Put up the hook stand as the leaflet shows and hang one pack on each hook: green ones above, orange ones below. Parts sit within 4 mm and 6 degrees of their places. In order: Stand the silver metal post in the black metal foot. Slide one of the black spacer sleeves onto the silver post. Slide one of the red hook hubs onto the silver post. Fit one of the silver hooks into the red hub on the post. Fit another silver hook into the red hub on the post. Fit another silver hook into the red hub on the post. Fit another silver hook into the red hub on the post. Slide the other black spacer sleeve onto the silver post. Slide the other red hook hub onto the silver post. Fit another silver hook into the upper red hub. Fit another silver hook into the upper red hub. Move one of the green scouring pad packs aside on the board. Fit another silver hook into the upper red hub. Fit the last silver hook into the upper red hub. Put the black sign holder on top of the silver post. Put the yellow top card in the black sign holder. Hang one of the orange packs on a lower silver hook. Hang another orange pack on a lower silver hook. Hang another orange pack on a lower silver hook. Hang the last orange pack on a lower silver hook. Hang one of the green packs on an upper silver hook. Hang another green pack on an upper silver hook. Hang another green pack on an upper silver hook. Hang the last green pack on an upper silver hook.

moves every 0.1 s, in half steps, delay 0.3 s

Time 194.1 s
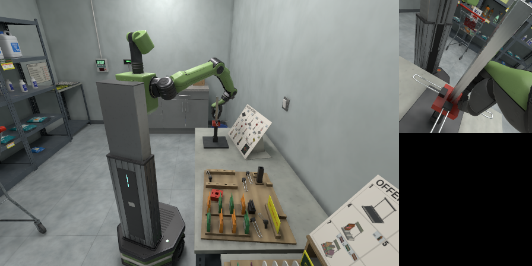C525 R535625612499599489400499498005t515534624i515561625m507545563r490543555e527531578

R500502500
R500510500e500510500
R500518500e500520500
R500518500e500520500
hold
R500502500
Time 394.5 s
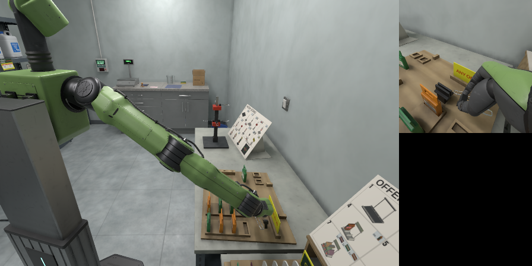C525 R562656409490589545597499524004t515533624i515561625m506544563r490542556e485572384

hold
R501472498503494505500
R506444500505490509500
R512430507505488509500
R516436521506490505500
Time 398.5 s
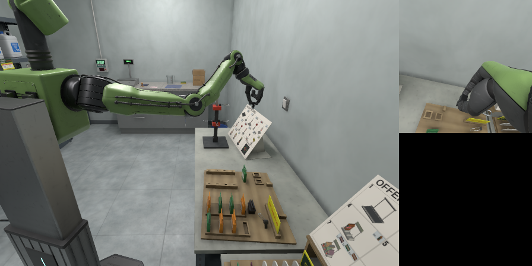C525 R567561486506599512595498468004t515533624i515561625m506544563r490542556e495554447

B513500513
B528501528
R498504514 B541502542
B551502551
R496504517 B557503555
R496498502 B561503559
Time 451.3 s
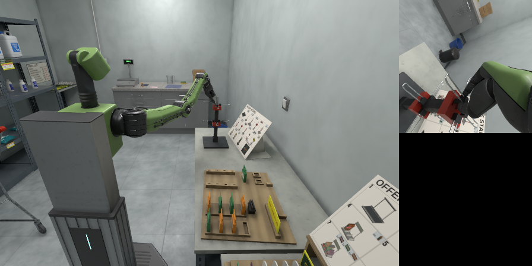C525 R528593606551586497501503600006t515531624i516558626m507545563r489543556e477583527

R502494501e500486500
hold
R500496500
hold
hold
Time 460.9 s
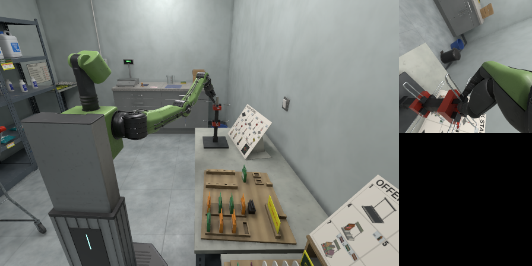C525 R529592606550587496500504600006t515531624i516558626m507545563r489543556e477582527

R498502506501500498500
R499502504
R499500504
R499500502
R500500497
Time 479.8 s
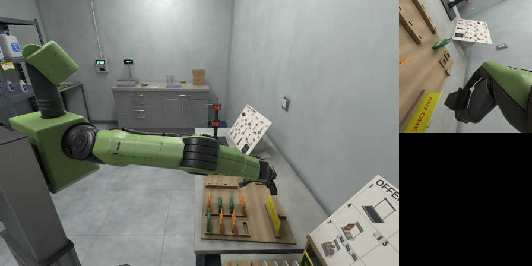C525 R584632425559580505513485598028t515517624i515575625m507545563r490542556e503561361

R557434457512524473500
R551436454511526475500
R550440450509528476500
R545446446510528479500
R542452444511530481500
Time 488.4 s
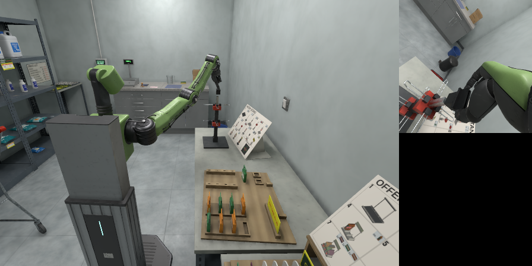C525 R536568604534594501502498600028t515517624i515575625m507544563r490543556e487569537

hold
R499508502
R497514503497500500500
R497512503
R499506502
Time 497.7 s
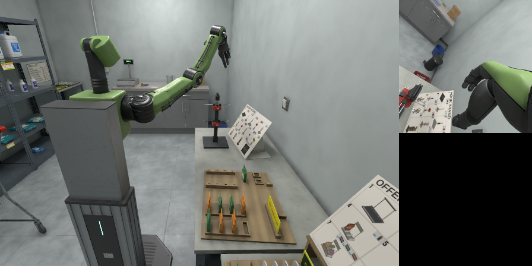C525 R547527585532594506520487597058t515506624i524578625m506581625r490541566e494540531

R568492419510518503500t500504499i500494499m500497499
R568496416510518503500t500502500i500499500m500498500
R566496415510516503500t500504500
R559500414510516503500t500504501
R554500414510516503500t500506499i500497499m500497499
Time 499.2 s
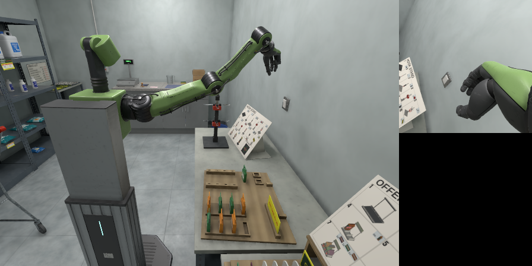C525 R596529516527594519563468571030t515525624i524570626m506570625r490541566e518541493

R527544408509516508500
R525546408509516508500
R519550409508516506500
R516554412508516506500
R514558412509516508500
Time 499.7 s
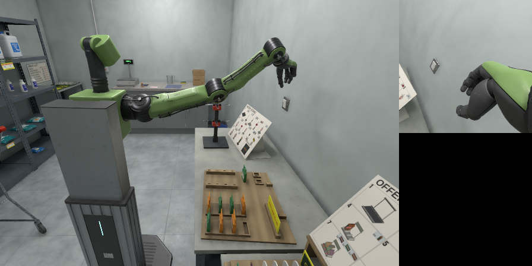C525 R605540491524594524575467557030t515525624i524570626m506570625r490541566e522547479

R509560414509516508500
R505562416509514508500
R503566419509514508500
R499570421508514509500
R496572421508516509500
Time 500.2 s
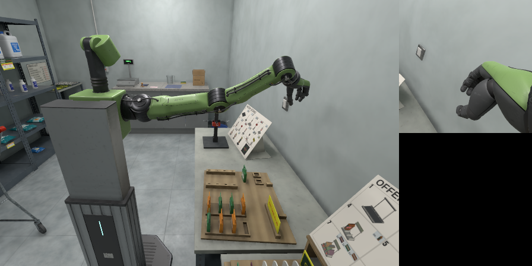C525 R609556467521594529584468543030t515525624i524570626m506570625r490541566e524555467

R493574424508514509500
R489578429508514509500
R488580433507514511500
R486582436507514511500
R482584441508514512500
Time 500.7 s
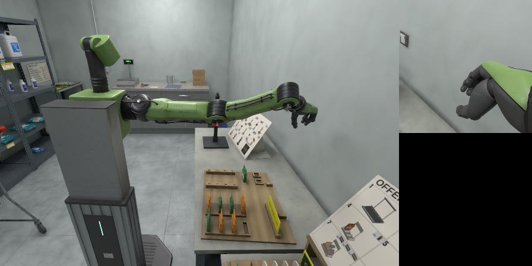C525 R608575445517592534592472529030t515525624i524570626m506570625r490541566e523565456

R479586444508512512500
R477586447508512509500
R473586448507512511500
R467586452508512512500
R464588456508512512500
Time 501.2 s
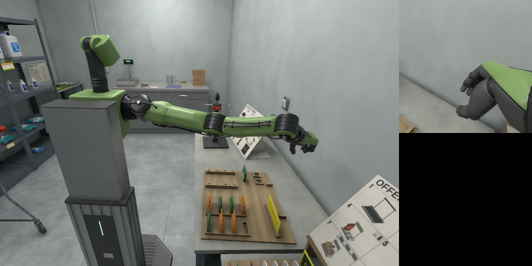C525 R603600427512591540597481514030t515525624i524570626m506570625r490541566e519579446

R461590459508510512500
R458592462508510512500
R457592464507510514500
R456586468505510512500
R462568476505508509500
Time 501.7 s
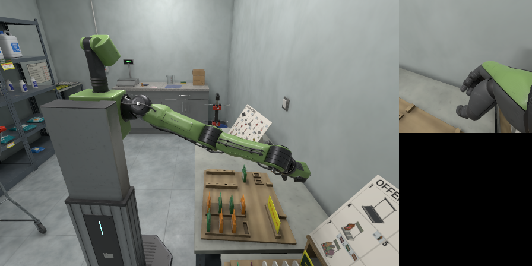C525 R593624415506588547600492502030t515525624i524570626m506570625r490541566e514591440

R473546485503506505500
R487524494
hold
R498500499
hold
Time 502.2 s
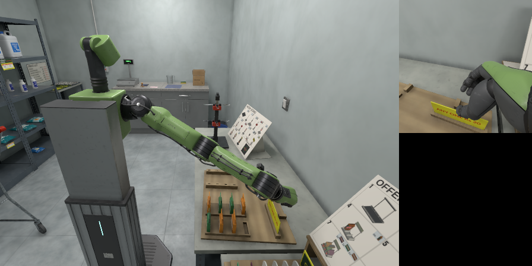C525 R584642410503586551600500495030t515525624i524570626m506570625r490541566e510599438

hold
hold
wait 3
R503512505502500501500
R504526511
R503536513502500501500
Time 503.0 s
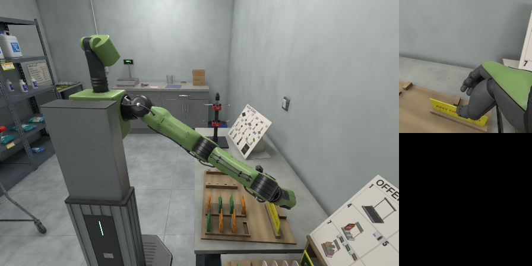C525 R583643409503586550600500495030t515525624i524570626m506570625r490541566e510599438

R501542511
R502540510500502500500
R501534508
R499526507
R500522506
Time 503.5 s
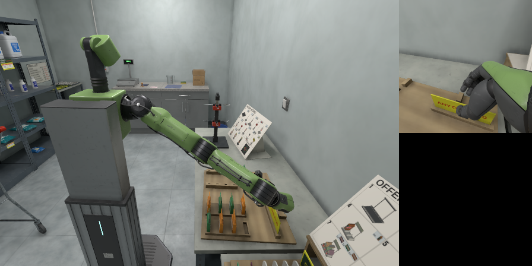C525 R584651412502586551600501494030t515525624i524570626m506570625r490541566e509601437

R500518506
R499514504
R499508502
hold
hold
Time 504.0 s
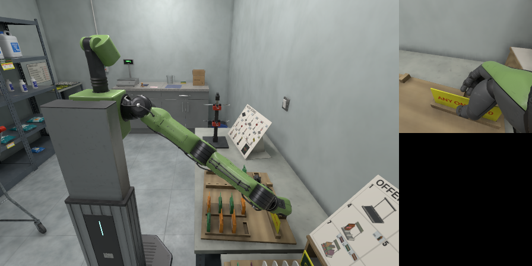C525 R584658414502586551600501494030t515525624i524570626m506570625r490541566e508603438

hold
R498500496499500502500
R498498493
hold
hold
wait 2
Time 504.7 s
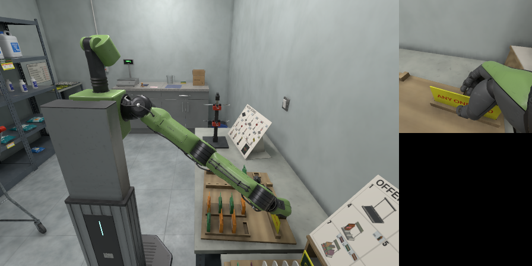C525 R584659413502586550600502494030t515525624i524570626m506570625r490541566e507603437

hold
R498500499
hold
hold
hold
R500498500
R500496500
R500494500
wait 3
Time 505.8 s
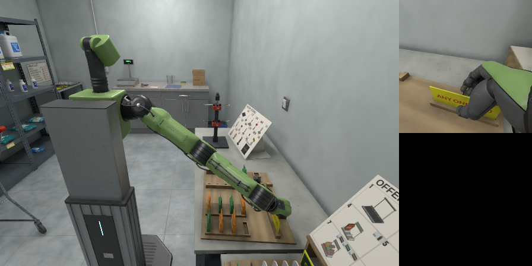C525 R584658413502586550600502494030t515525624i524570626m506570625r490541566e507603437

Rt500505500i500494500m500495500
hold
Ri500493499
Rt500504500i500493499m500495500
Rt500503500i500494500m500495500
Rt500504500m500495500
Rt500504500i500496500m500495500
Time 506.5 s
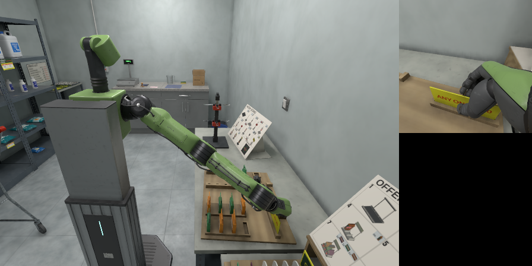C525 R584658413502586550600502494020t515529624i524563625m506565625r490541566e507603437

Rt500504500i500494500m500495500
Rt500504500m500495500
Rt499504500i500494500m500495500
Rt499504500i500497500m500495500
Rt500504500i500499499m500495500
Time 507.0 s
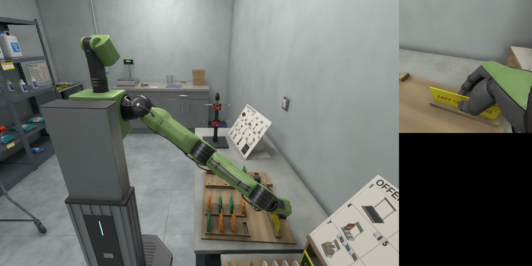C525 R584658413502586550600502494008t516534624i524556626m506558625r490541566e507603437

Rt500502499i499496498m500499499
Rt501510496i498492497m499495497r500500499
Rt502518493i497488496m499491495r500500497
Rt503522491i496487495m499489494
Rr500500497
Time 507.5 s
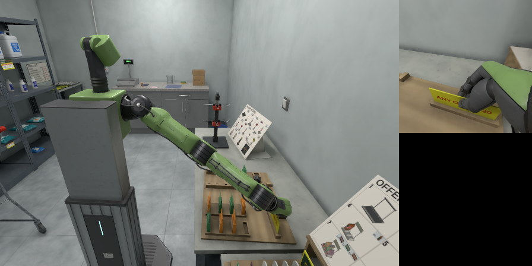C525 R584658413502586550600502494000t515538625i524553626m507553626r490541566e507603437

R498498499i496487495r500500497
R498488499498500499500e499488502
R498472499r500500497e499472502
R497456500e500458500
R497446500m499491495r500501497e502454501
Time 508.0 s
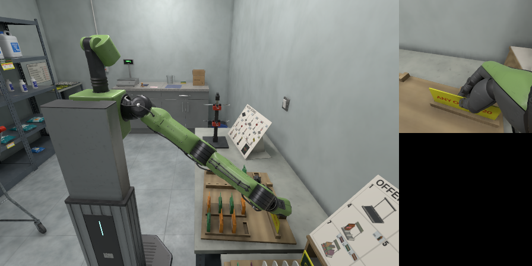C525 R584658413502586550600502494000t515539624i523552626m506552625r490541562e507603437

R499444502e503452500
R500448503e502452501
R499454502t503522491i497488495r500501498e500456500
R499454502e500456500
R499454502e500456500
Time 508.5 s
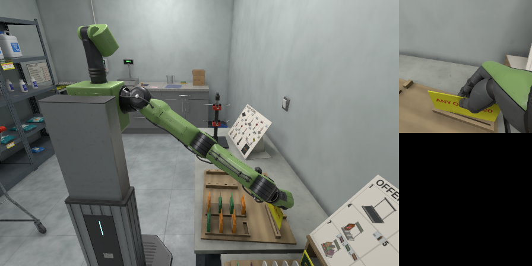C525 R584646413502586550600501494000t515539624i524551626m506552625r490542558e508592437

R499456502e500456500
R499466502e498460499
R499480502e498474499
hold
R498500499
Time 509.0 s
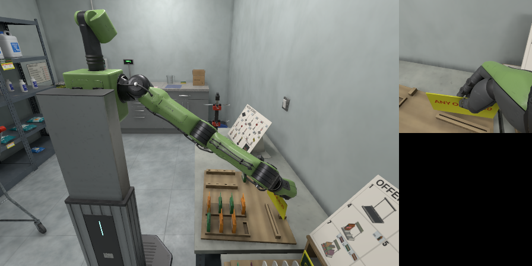C525 R584634413502586550600501494000t515539624i526549625m506553625r490543556e508580437

hold
hold
hold
B498500505
R500498500 B492500519
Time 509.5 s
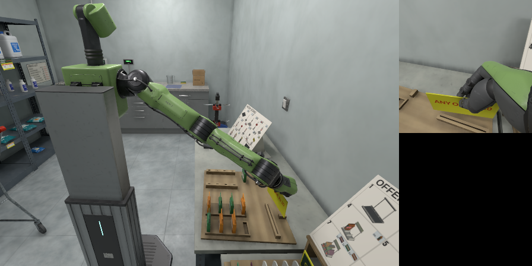C525 R584632413502587550600501494000t515539624i526549625m506553625r490543556e507576437

R502498501 B485499539
B479499556
R502500501 B477499562
R500500500500500500500 B479499559
B484499548
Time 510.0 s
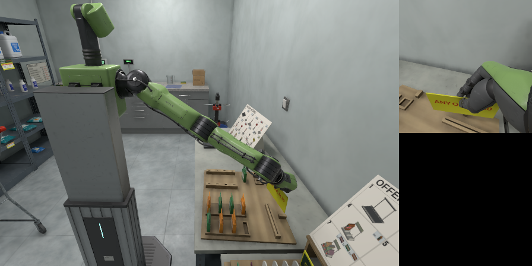C525 R586632421499587550600501500000t515539624i526549625m506553625r490543556e508576439

B491499527
R499498502
R497498497
hold
hold
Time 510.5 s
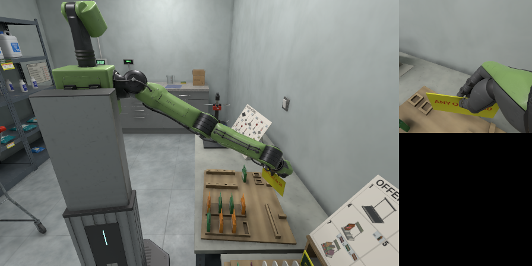C525 R589632442491587549599501515000t515539624i526549625m506553625r490543556e509576449

hold
hold
Rt504522491i495488495r500501500
hold
hold
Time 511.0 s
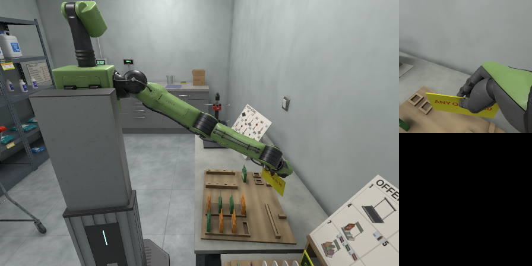C525 R589632441492587549599501515000t515539624i526549625m506553625r490543556e509576449

R511474496498502499500 B500500500
R523448491497506497500
R533424489497508497500
R537410490498510496500
R539400494497510495500
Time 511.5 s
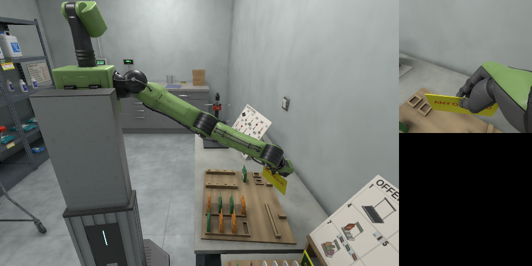C525 R591628440493587549599501514000t515538624i527549625m506553625r490543556e510576448

R534400497497508495500t505523490i493488494
R532398506498508496500
R531398513500508494500
R530398517500508494500i498488495
R525398521500508494500
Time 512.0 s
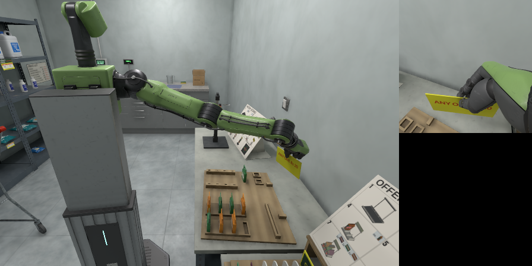C525 R601603438500588547600497505000t514539624i523550626m506553625r490543556e514565449

R522396526500508494500
R520398532500506494500
R516400537500506494500
R512402542500506494500
R510406547500506494500t504521491i498486494
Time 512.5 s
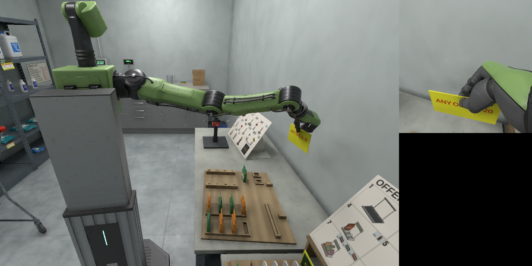C525 R608576444508589546600492498000t515540624i522552626m506552625r490543556e518554453

R507408550501506493500
R504410558502504494500
R499412564501504496500
R496416570501504496500
R494422573501504496500
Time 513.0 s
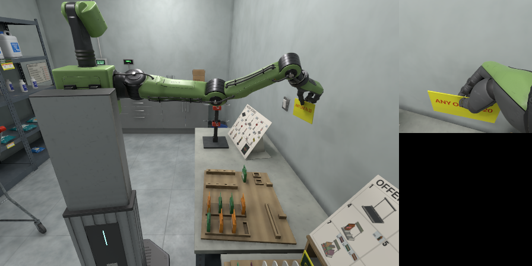C525 R612550456515588545599487492000t515540624i523551626m506552625r490543556e520544459

R491428576501502496500
R489432582502502494500
R485436587
R481442588503502497500
R477448590503502497500t503521491
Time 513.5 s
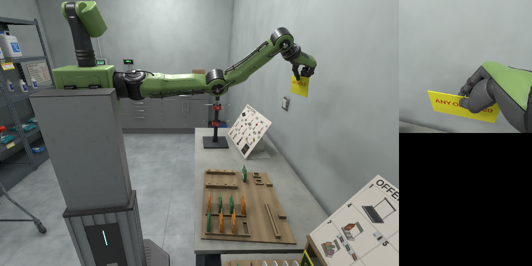C525 R611528476520587545598483489000t515540624i523551626m506552625r490543556e521535469

R474452590503500497500
R471460593504500498500
R470466592
R466474594503500500500
R464478595
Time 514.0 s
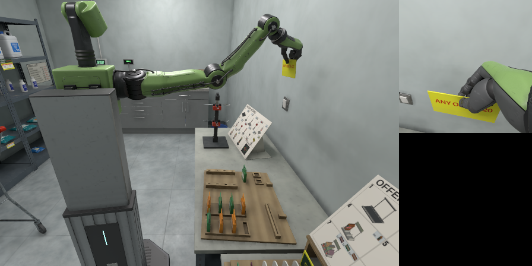C525 R605514500524585546597480487000t515540624i523551626m506552625r490543556e519530481

R461484600503500500500
R458490600
R455498600502498501500
R453504596503498503500
R450510597
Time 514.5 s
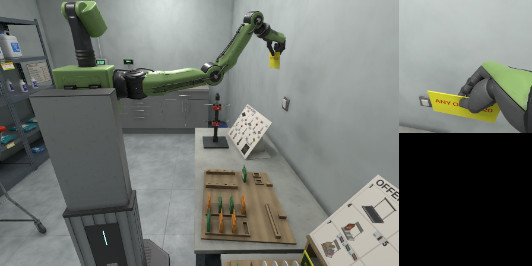C525 R596508527524584548597480486000t515540624i523551626m506552625r490543556e516530493

R447516594503498503500t502521491
R445522590502498504500
R446526586502498504500
R445532584502498504500
R443538580503500505500
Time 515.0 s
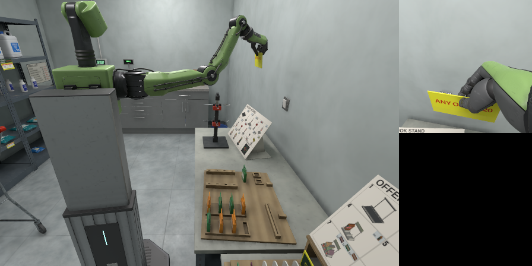C525 R582511553522584550598482487000t515540624i523551626m506552625r490543556e512533505

R443542577502500507500
R441548573502500507500
R441552568499500507500
R440556565499500507500
R440560562501500508500
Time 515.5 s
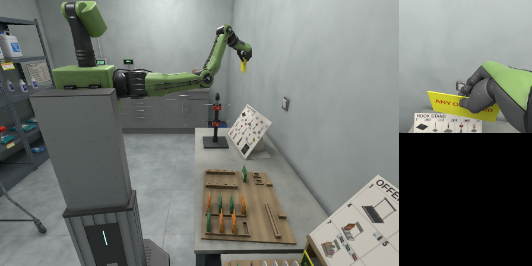C525 R567521575518584551598487487000t515540624i523551626m506552625r490543556e506540515

R440566559501500508500
R439568554501500508500
R439568548499502510500
R438570542499502510500
R442568538499502510500
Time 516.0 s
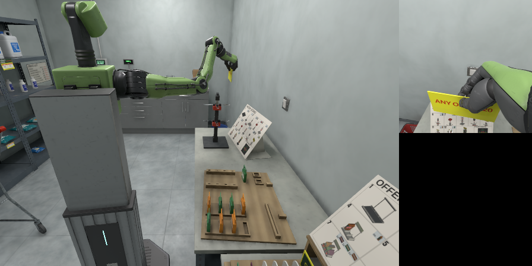C525 R551538592512585552599494486000t515540624i523551626m506552625r490543556e500549522

R453556528499502507500
R465538517500502506500
R481518507499500504500
hold
R500500500
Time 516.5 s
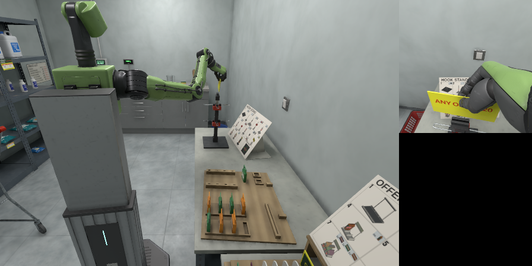C525 R535556603506585552599502484000t515540624i523551626m506552625r490543556e493561526

hold
hold
Rt501520491m500490494
R497498500
hold
hold
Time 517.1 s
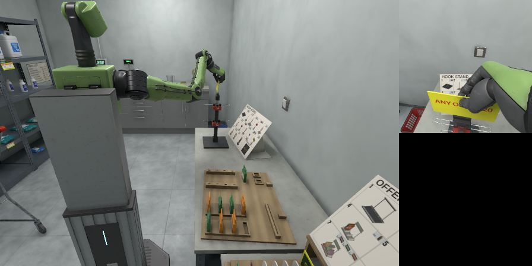C525 R535557603505586551599503484000t515540624i523551626m506552625r490543556e492561526

hold
R502506501502498494500i497488495m497491495
R502514501502498488500
R502512501502498491500
R500504500m500489494
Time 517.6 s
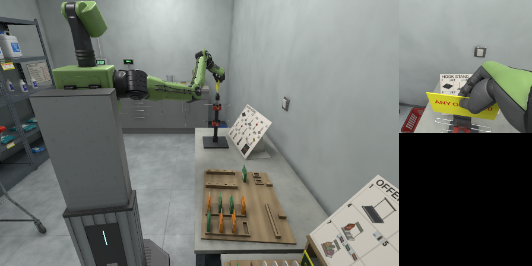C525 R535557603506585551599501485000t515539624i523551626m507552625r490543556e492562526

hold
hold
R500500500
Rt502521491i497489495m497490495
hold
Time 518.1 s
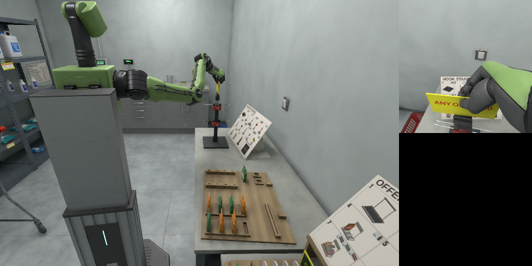C525 R535559603509585552599498486000t514539624i524550626m508552625r490543556e493564524

R498506499e500508500
R498514499e501514498
R500516500e501514498
hold
hold
R498498499
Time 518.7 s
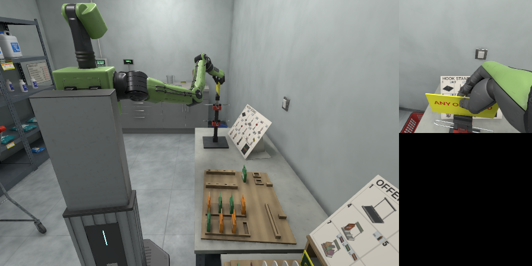C525 R535561603509585552599498486000t514539624i525550625m506553625r490543556e493566524

hold
Rt503521492m499489494
hold
R500508500e500510500
R500518500e500518500
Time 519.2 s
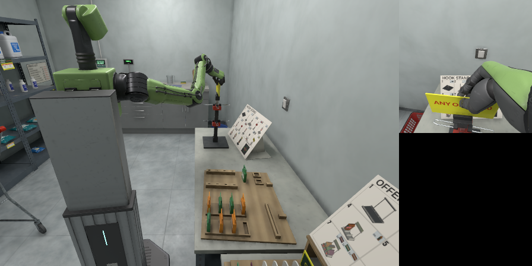C525 R535562603509585552599498486000t514539624i525550625m506553625r490543556e493566524

R500518500e501518498
R500508500
hold
hold
hold
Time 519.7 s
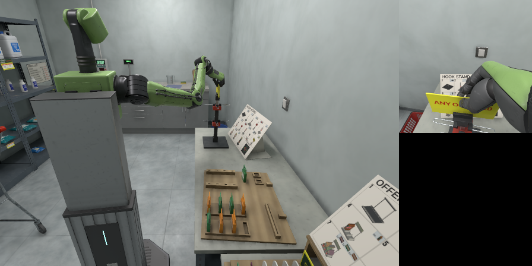C525 R535565603509585552599498486000t514539624i525550625m505553625r490543556e493569524

Rt502511496i498495498m500494497
Rt499500500i500499500m500499500
Rt500498500i500501500m500502500
Rt500497500i501504501m500503500
Rt500497500i500502499m500504500
Rt500493500i501512499m500508500r500499502
